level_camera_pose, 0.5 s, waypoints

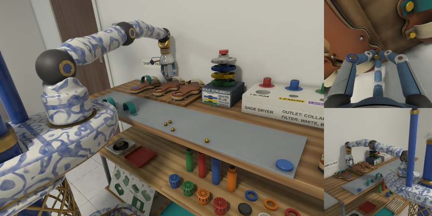R 9 305 1156, 2 100 2, 20 -3 98, 10, tips 0 -15 147, 9 5 146, -12 7 147. Base. Camera 370, -4 40 92, 99 10 0
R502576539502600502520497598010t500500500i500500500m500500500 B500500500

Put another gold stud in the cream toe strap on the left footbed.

R502576539502600502520497598015t500497500i502501500m497501500
